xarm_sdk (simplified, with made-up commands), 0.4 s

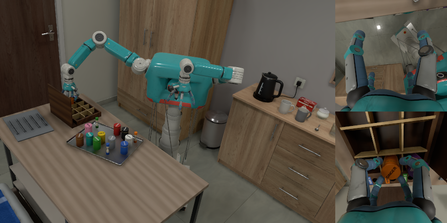R 189 -714 76, 1 1 -100, 7 -100 -1, 52, tips 0 -33 123, 32 0 124, 0 33 123, -32 0 123. L 418 31 308, 0 0 -100, 0 -100 0, 126, tips 0 73 123, 73 0 123, 0 -73 123, -73 0 123. Base. Camera 1819 7 1071, -86 -3 -51, -10 99 12
right.set_servo_cartesian([188.9, -714.0, 75.9, -179.5, -0.6, 4.1])
right.set_gripper_position(349)
right.move_thumb(0.0, -32.6, 123.4)
right.move_index(32.3, 0.0, 123.6)
right.move_middle(0.0, 32.6, 123.3)
right.move_ring(-32.4, 0.0, 123.0)
left.set_servo_cartesian([417.5, 30.7, 308.4, -180.0, 0.1, 0.0])
left.set_gripper_position(850)
left.move_thumb(0.0, 72.7, 123.1)
left.move_index(72.8, 0.0, 123.1)
left.move_middle(0.0, -72.8, 123.1)
left.move_ring(-72.8, 0.0, 123.1)
base.move(0.0, 0.0, 0.0)

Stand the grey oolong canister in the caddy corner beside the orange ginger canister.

right.set_servo_cartesian([205.8, -694.5, 125.7, -179.5, -0.6, 4.6])
right.set_gripper_position(360)
right.move_thumb(0.0, -33.4, 123.4)
right.move_index(32.3, 0.0, 123.5)
right.move_middle(0.0, 33.4, 123.3)
right.move_ring(-33.3, 0.0, 123.0)
left.set_servo_cartesian([417.4, 30.9, 308.5, -180.0, 0.1, 0.0])
base.move(0.3, 0.0, 0.0)
